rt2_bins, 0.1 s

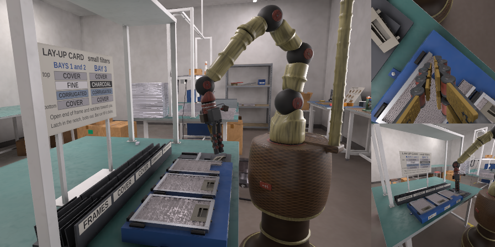R 398 -119 859, -9 18 -98, 20 97 16, 4. Base. Camera 1150 582 1152, -63 -76 -17, -77 64 -2

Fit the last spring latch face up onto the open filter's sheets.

0 122 120 127 134 128 151 231 128 128 128
